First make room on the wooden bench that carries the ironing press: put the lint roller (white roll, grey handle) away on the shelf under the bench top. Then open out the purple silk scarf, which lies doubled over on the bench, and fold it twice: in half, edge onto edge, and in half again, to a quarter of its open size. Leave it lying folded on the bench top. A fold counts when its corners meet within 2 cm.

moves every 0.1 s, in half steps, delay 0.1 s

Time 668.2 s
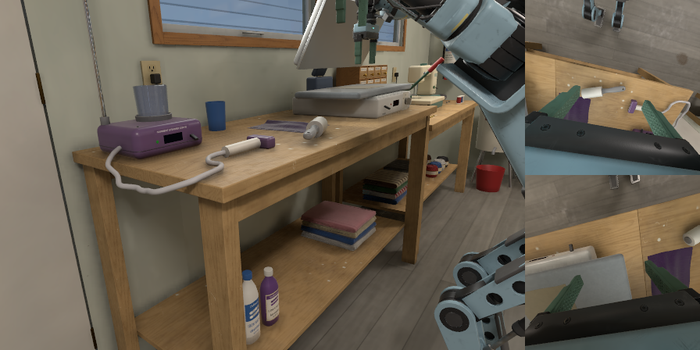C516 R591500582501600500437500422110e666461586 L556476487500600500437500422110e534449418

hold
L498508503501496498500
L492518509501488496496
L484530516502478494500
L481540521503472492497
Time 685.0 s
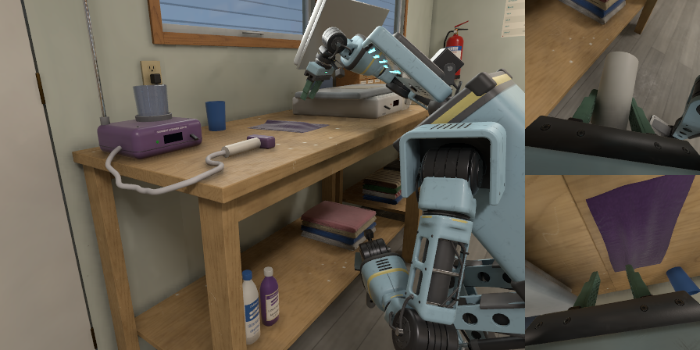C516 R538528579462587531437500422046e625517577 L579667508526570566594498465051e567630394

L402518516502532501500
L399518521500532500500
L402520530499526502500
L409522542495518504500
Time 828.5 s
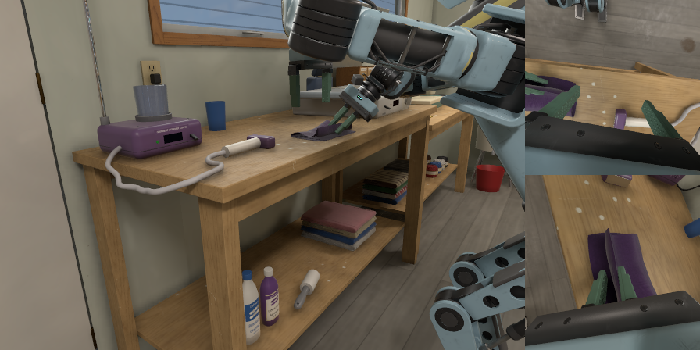C516 R552547513431572500442444560020e631518577 L528522472501600499429500430110e523485397

R536460471490500491500
R545454487487500487500
R557452505484500484500
R570458525482500483500e551476539
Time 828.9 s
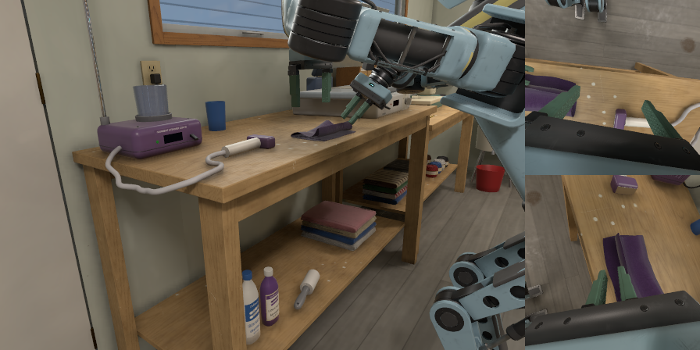C516 R562537510437577493438455564020e633514579 L528522472501600499429500430110e523485397

R575468539481500482500e566480542
R578472545482500483500
R579472544482500483500
R577472543482500483500
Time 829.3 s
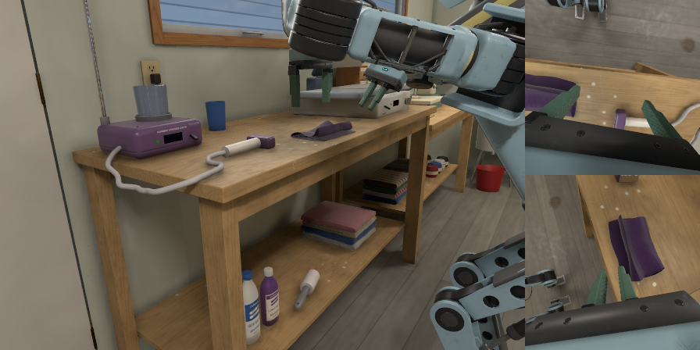C516 R579530519447583482434472569020e648511588 L528522472501600499429500430110e523485397

R570474540484500484500
R558480532489500488500
R540486522492500490500
R521492512494500494500
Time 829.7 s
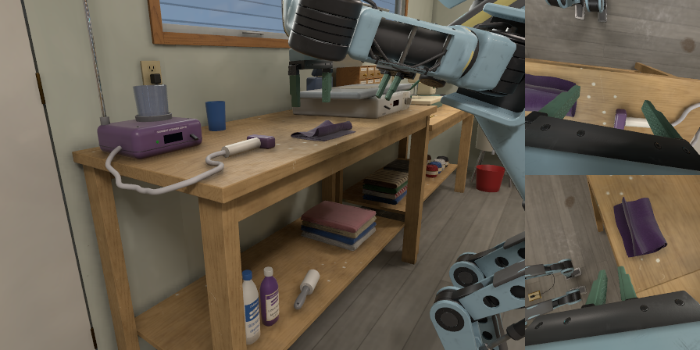C516 R590526526454585476432484571020e660510593 L528522472501600499429500430110e523485397

hold
hold
hold
L506504523506500506500
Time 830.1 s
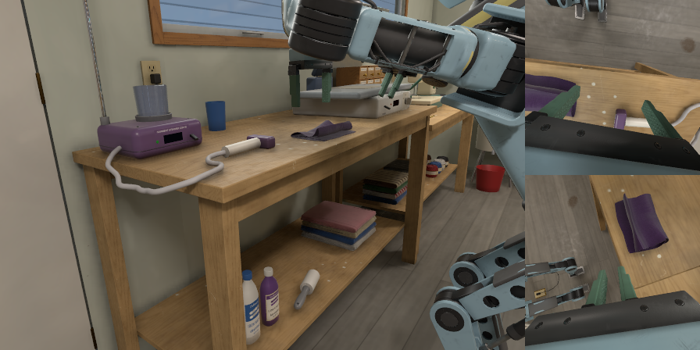C516 R592525526456586474431486571020e663509593 L528522472501600499429500430110e523485397

L514510551513500513500e496492527
L522516575517500518500e495488543
L526520590521500522500e495490557
L531520601525500524500e496492567
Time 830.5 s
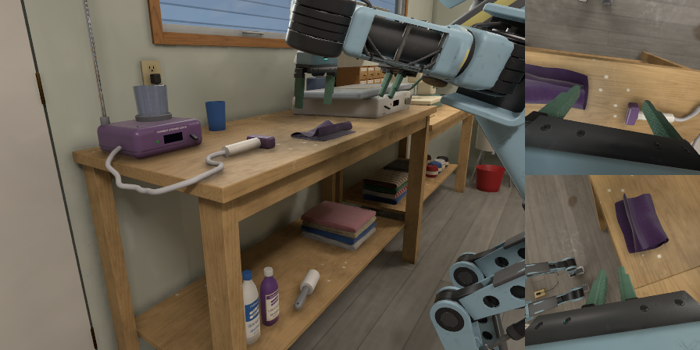C516 R592525526456586474431486571020e663509593 L532525484490599509429499430110e522483402

L530520605525500524500
L530520605525500524500
L530524602526500525500
L527532588524500521500
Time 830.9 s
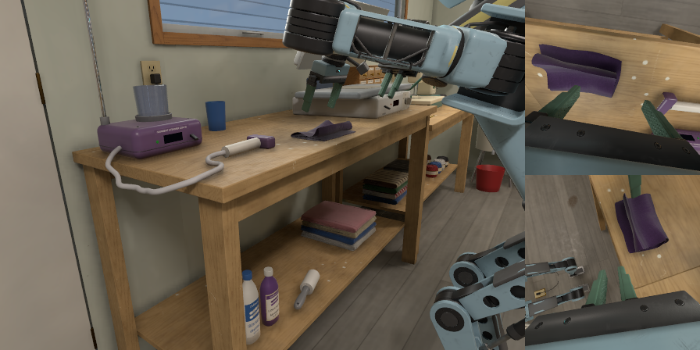C516 R592525526456586474431486572020e663509593 L538529506473593526429499429110e521482419

L524542572519500518500
L517548550514500515500e505518547
L513552531512500511500e503520531
L515544513507500507500
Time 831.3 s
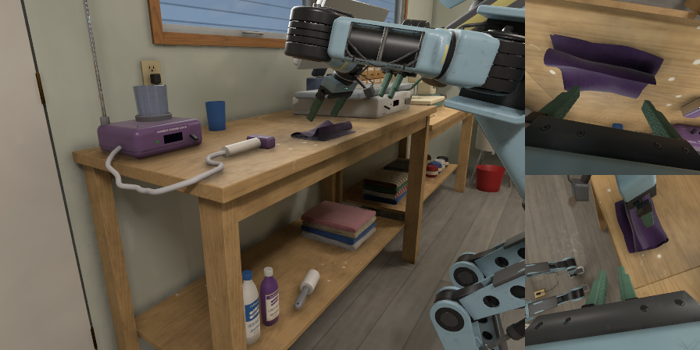C516 R592525527456586474431486571020e663509593 L543540521461583539430500429110e523487434

L520532499504502505500
L523518491
L525508485502500501500
L526504484
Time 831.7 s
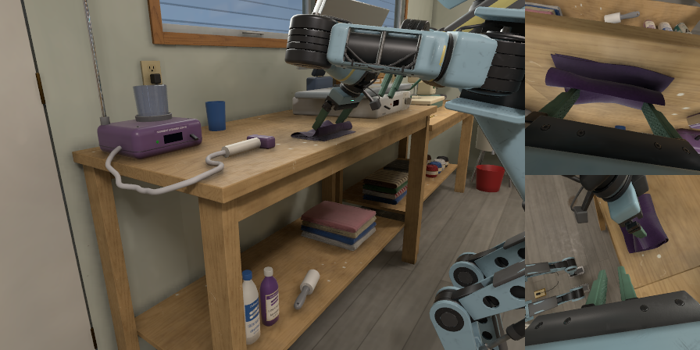C516 R592525526456586474431486572020e663509593 L548544520459582541429500429110e523489437

L526504484
L523508484
L520508485
L511506491
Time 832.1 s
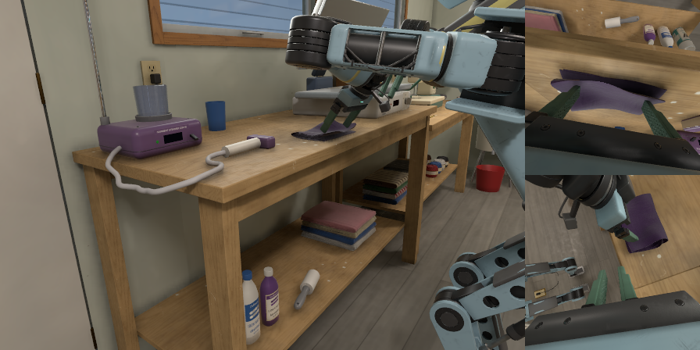C516 R592525526456586474431486571020e663509593 L553546516459581541430500429110e523490437

hold
L500500500
hold
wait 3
L501504498
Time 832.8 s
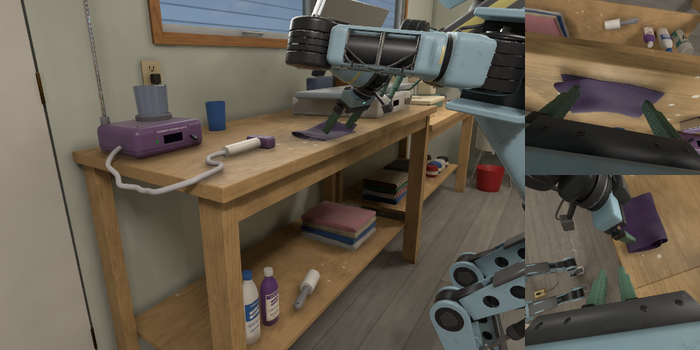C516 R592525526456586474431486571020e663509593 L553546516459581541430500429110e523490438

L504510498
L504512498
L504510498
L502510497
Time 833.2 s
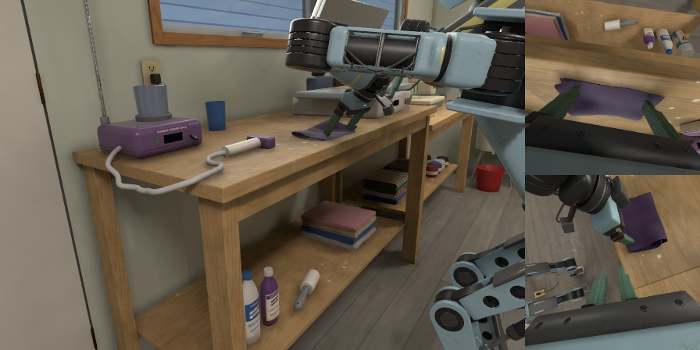C516 R592525526456586474431486572020e663509593 L554548515459581541430500429110e523491438

L502510497
L502510497
L500500500
hold
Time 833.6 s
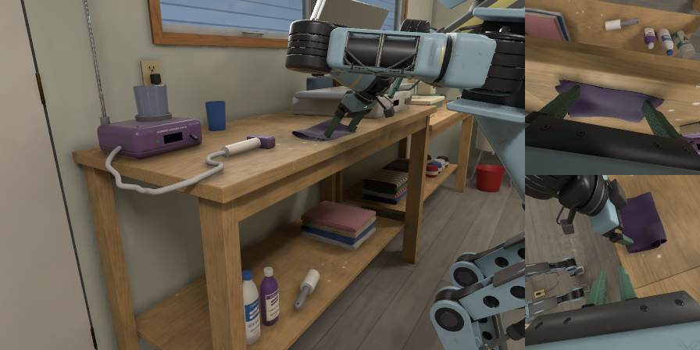C516 R592525526456586474431486571020e663509593 L554548515459581541430500429110e523491438

hold
hold
hold
hold
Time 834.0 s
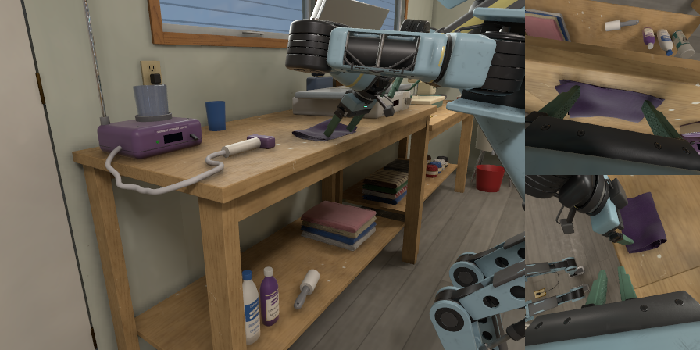C516 R592525526456586474431486572020e663510593 L554548515459581541430500429110e523491438

hold
L500504500
hold
L500506500
L500506500498500499500
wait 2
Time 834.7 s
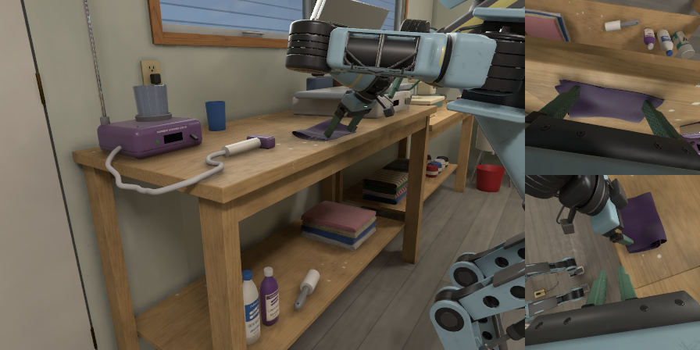C516 R592525526456586474431486572020e663509593 L554549515459582541430500429110e523492438

hold
hold
L500506500
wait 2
L500484500498500499500
L497462501495500497500
L487450513488500489500
L478456521479500481500
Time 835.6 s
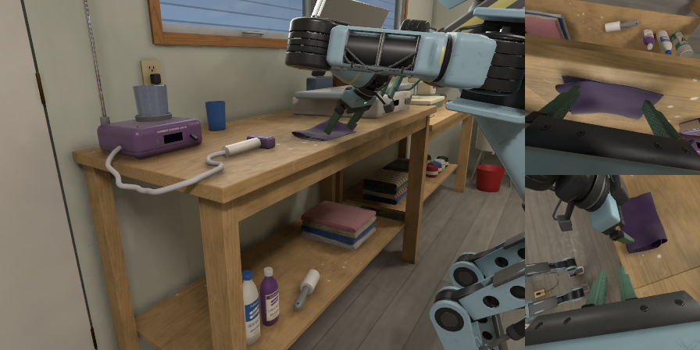C516 R592525526456586474431486572020e663509593 L554544515461584539430500429110e523488437

L472464527478500475500
L468472529476500474500
L468484529475500476500
L468498529477500480500
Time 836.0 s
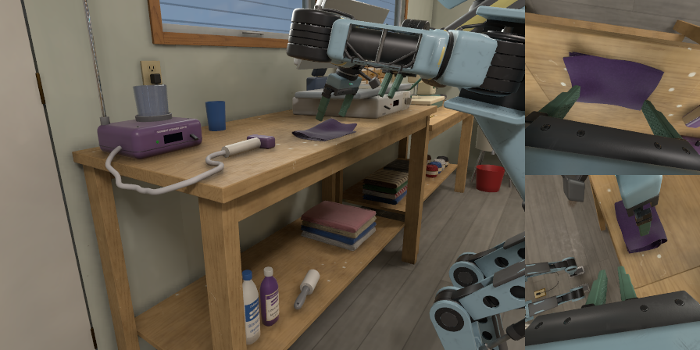C516 R592525526456586474431486572020e663509593 L548537520475594525429500429110e524486439

L469508528480500479500
L470512526482500480500
L474512524484500484500
L479512520488500489500
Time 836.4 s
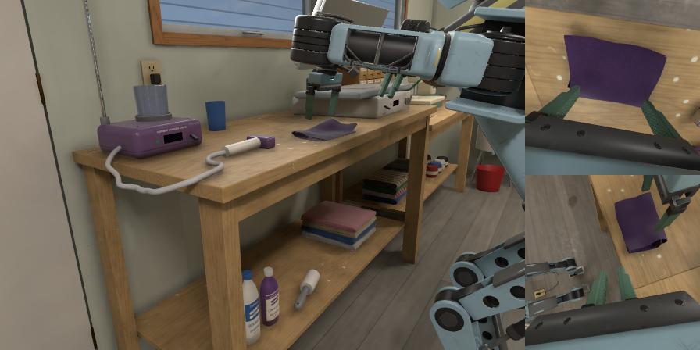C516 R592525526456586474431486572020e663509593 L541538527493599508429500429110e527489448

L488506511493500496500
hold
L500500500500500500500
hold
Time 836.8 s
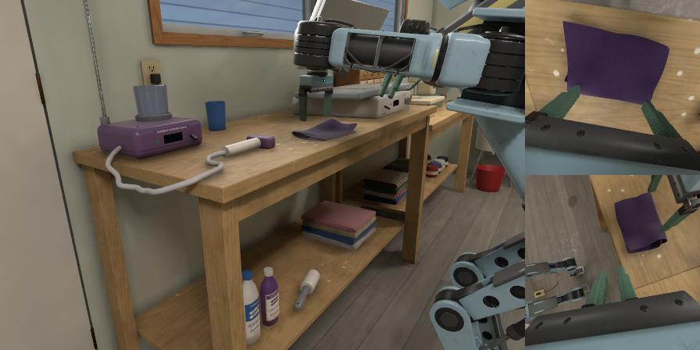C516 R592525526456586474431486571020e663509593 L539539529497600503429500430110e528490451

L501502503
L504508508497502498500
L505514513494504494500
L504524512496504495500
L502530508497502498500
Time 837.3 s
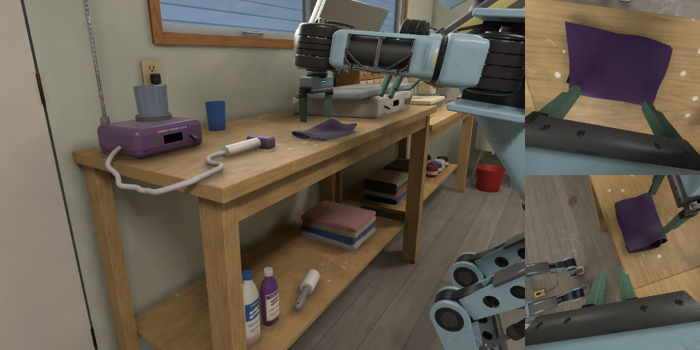C516 R592525526456586474431486572020e663509593 L540541531499600501428500431110e529491453

L501530503
L499528502
L500522500
L500510500
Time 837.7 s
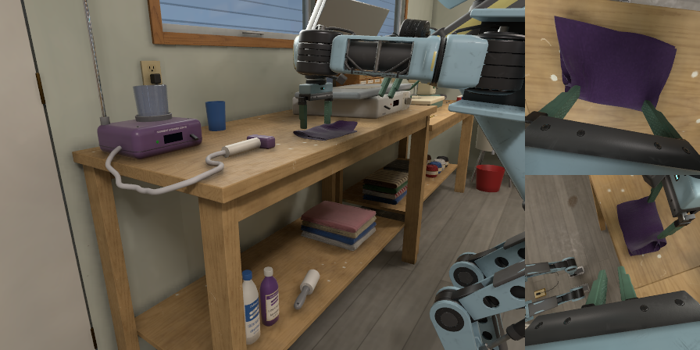C516 R592525526456586474431486571020e663510593 L540547532500600500427500431110e530494455

hold
hold
hold
hold
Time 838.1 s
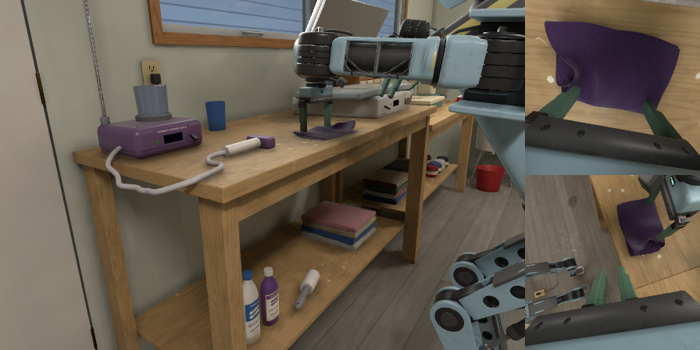C516 R592525526456586474431486572020e663509593 L540548532500600500427500431110e530495455

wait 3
L500504500
L500508500
L500512500
L500512500
L500512500
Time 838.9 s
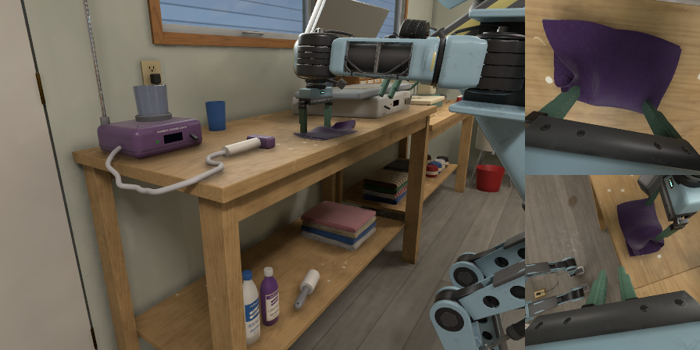C516 R592525526456586474431486572020e663509593 L540549532500600500427500431110e529495455

L500500500
hold
hold
hold
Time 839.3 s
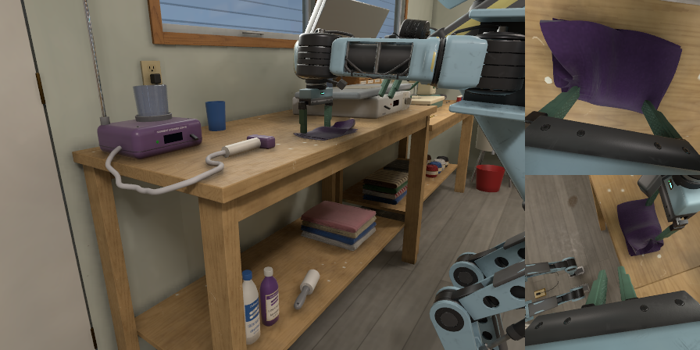C516 R592525526456586474431486572020e663510593 L540549532500600500427500431110e530495455

hold
hold
hold
L500504500
hold
L500506500
hold
L500506500
hold
hold
hold
L500508500
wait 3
L500488500
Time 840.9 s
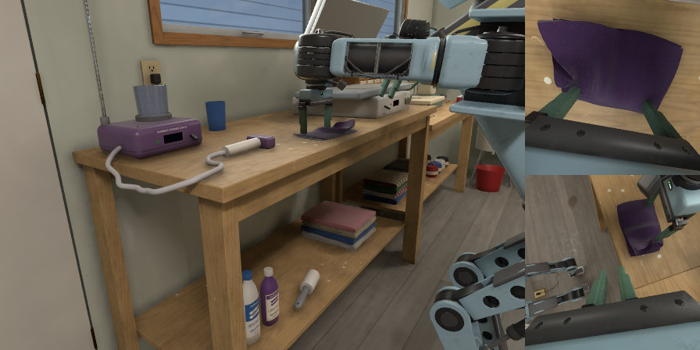C516 R592525526456586474431486571020e663510593 L540549532500600500427500431110e530495455

L500468500501502498490
L504456501
L511456498500500500478
L515464496500500500500
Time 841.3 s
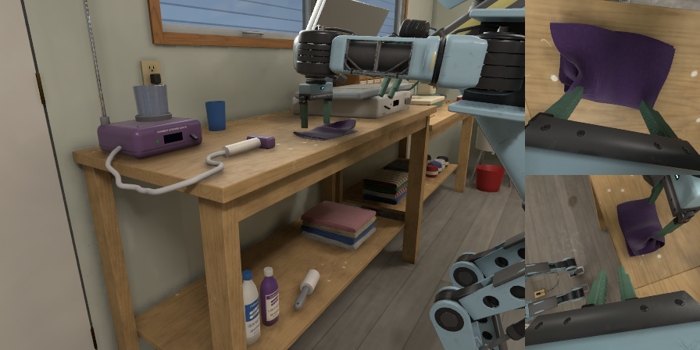C516 R592525526456586474431486572020e663509593 L541543532500600500427500432093e530492455

L518472495500500500484
L516478494
L515482496
L508490498
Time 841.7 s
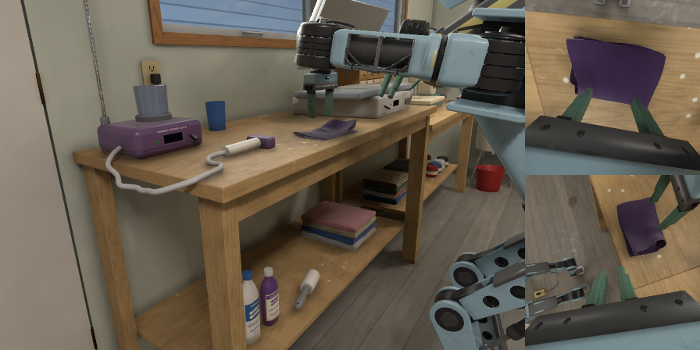C516 R592525526456586474431486571020e663509593 L545537530500600500427500432070e530489454

hold
hold
L491486484501500498512
L481470463501500498531
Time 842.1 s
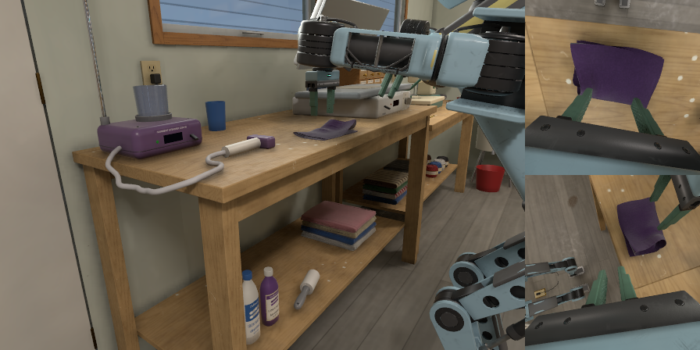C516 R592525526456586474431486572020e663509593 L545536530500600500427500432070e530489454

L473456443500498500500
L471452429500498500521
L469460417500498500500
R496500499500500500510 L471470408e476488411
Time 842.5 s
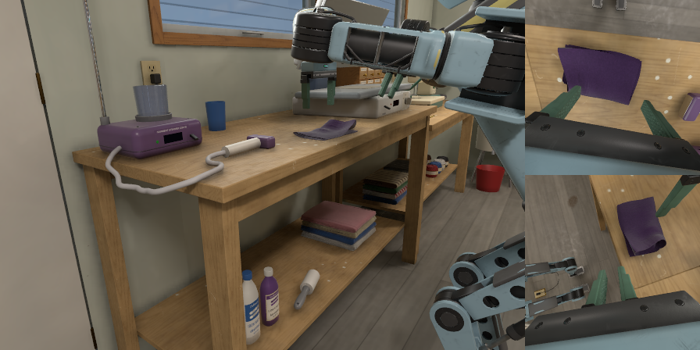C516 R592525527456586474431486572020e663510593 L540528519500600501427501431109e526486443

R475502498497500498500 L474482403498498499500e479494406
R450502495494498494524 L477488402e483502407
R424504492493498493500 L478494401e488506403
R407504491491498492516 L478496401e495508405
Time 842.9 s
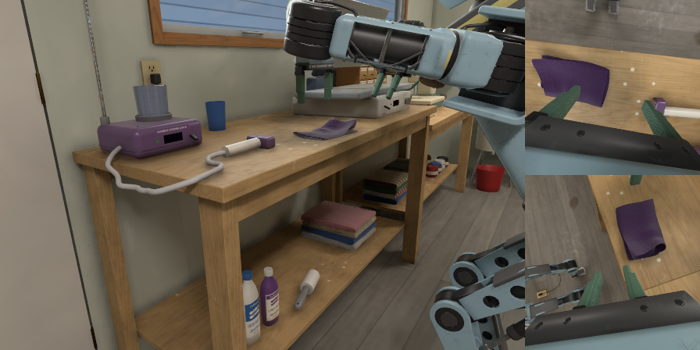C516 R585526526458586471430490571047e654510591 L534523496500600501428500430109e521485418

R402510492491498492500 L481494407e500508411
R407518495493498493504 L482494416e505508421
R422530498 L486496435
R437540503498500499500 L491498453
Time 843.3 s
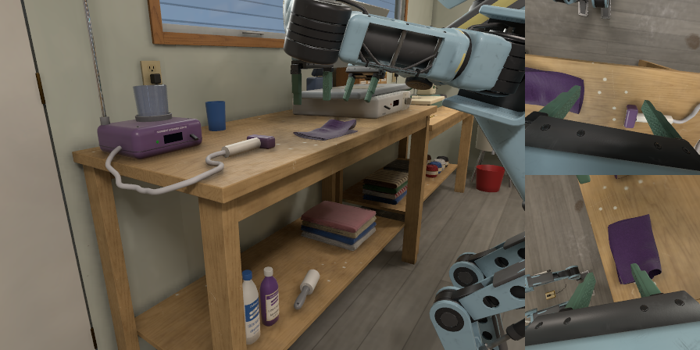C516 R564529524465587465429499570064e640512584 L529522476500600501428500430109e522487400

R451546508 L495498475
R463548511
R484542513
R502534518
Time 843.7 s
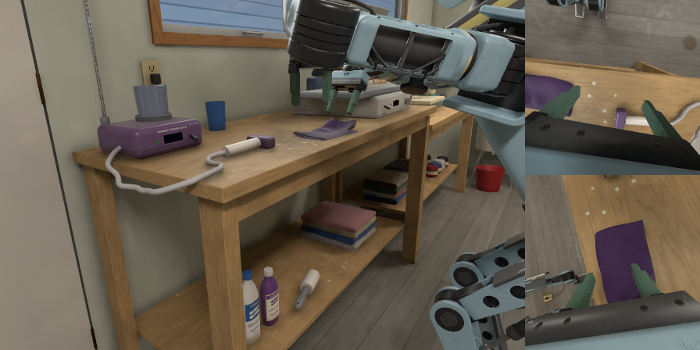C516 R555537525465587465429500570064e637516582 L528521472500600500428500430109e522487397

R514526522
R518522520
R519516518
R518514517
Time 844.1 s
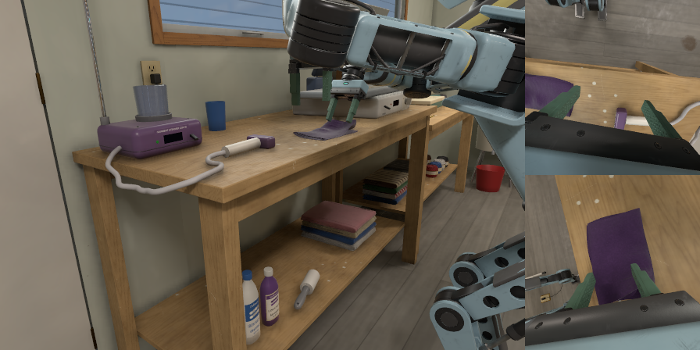C516 R558544530465587465429500571064e642520584 L528521472500600500428500430109e522487397

R516514516
R514514515
R513514513
R509514511
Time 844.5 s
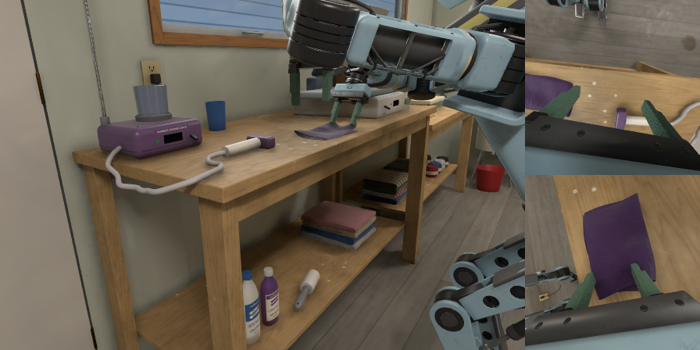C516 R561547533464587465429500571064e646521585 L528521472500600500428500430109e522487397

R507510507
hold
hold
hold
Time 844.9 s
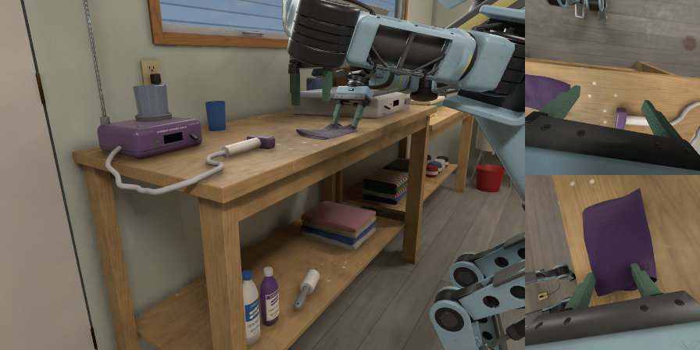C516 R562548534464587465429499570064e648522586 L528521472500600500428500430109e522487397

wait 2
R500502500
R501506503
R502510504
R502512504
R503512502
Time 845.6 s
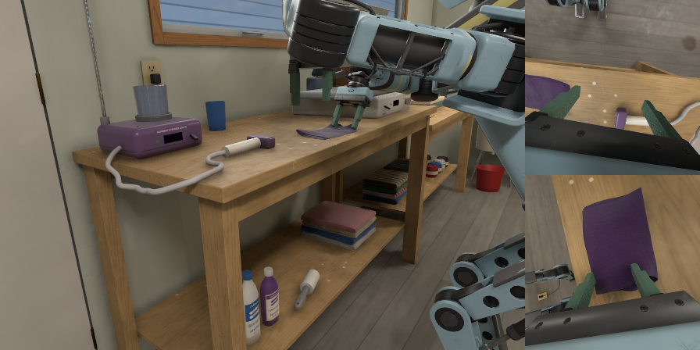C516 R563550535464587465429499570064e649523586 L528521472500600500428500430109e522487397

R502514504
R500500500
hold
hold
